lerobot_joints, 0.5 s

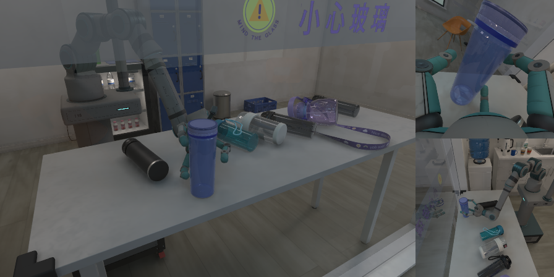R joints -33 49 26 79 -115 77 -113, 748 215 108, 87 -49 -3, -49 -87 0, 108, tips 0 -78 180, 48 25 179, -52 28 178. Camera 1314 -37 434, -82 42 -40, 46 89 -2
{"j1.pos": -33.4, "j2.pos": 48.9, "j3.pos": 26.3, "j4.pos": 79.0, "j5.pos": -114.6, "j6.pos": 77.1, "j7.pos": -113.2, "grip.pos": 58, "thumb_x.pos": 0.0, "thumb_y.pos": -77.5, "thumb_z.pos": 179.8, "index_x.pos": 48.3, "index_y.pos": 25.2, "index_z.pos": 178.5, "middle_x.pos": -51.6, "middle_y.pos": 28.5, "middle_z.pos": 178.2}

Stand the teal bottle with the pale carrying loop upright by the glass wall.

{"j1.pos": -33.5, "j2.pos": 47.8, "j3.pos": 26.8, "j4.pos": 80.2, "j5.pos": -114.6, "j6.pos": 77.3, "j7.pos": -112.7, "grip.pos": 60, "thumb_x.pos": 0.0, "thumb_y.pos": -80.6, "thumb_z.pos": 179.4, "index_x.pos": 48.5, "index_y.pos": 24.7, "index_z.pos": 179.0, "middle_x.pos": -52.0, "middle_y.pos": 30.4, "middle_z.pos": 179.1}
